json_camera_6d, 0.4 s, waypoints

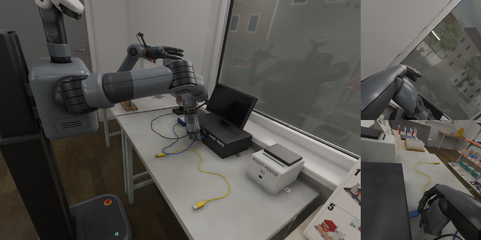R 93 99 905, 25 79 56, -10 60 -80, 0, tips 12 43 106, 24 52 110, 6 45 63, -14 43 56. L -32 -351 933, 78 41 -48, -62 35 -70, 96, tips 17 13 122, 29 -106 123, 6 -107 125, -18 -107 121. Base. Camera 1316, 9 -89 -44
{"right": {"position": [0.093, 0.099, 0.905], "rotation": [0.963, -0.140, -0.230, -0.103, 0.595, -0.797], "gripper": 0.000, "thumb": [0.012, 0.043, 0.106], "index": [0.024, 0.052, 0.110], "middle": [0.006, 0.045, 0.063], "ring": [-0.014, 0.043, 0.056]}, "left": {"position": [-0.032, -0.351, 0.933], "rotation": [0.122, -0.842, -0.525, -0.617, 0.351, -0.705], "gripper": 0.096, "thumb": [0.017, 0.013, 0.122], "index": [0.029, -0.106, 0.123], "middle": [0.006, -0.107, 0.125], "ring": [-0.018, -0.107, 0.121]}, "base": [0.000, 0.000, 0.000]}

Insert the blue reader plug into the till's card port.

{"right": {"position": [0.096, 0.101, 0.907], "rotation": [0.963, -0.141, -0.230, -0.103, 0.596, -0.796], "gripper": 0.000, "thumb": [0.019, 0.049, 0.102], "index": [0.023, 0.038, 0.100], "middle": [0.006, 0.045, 0.063], "ring": [-0.013, 0.042, 0.056]}, "left": {"position": [-0.027, -0.350, 0.938], "rotation": [0.126, -0.843, -0.523, -0.616, 0.346, -0.707], "gripper": 0.096, "thumb": [0.017, 0.013, 0.122], "index": [0.029, -0.106, 0.124], "middle": [0.006, -0.107, 0.125], "ring": [-0.018, -0.107, 0.121]}, "base": [0.001, 0.000, 0.002]}
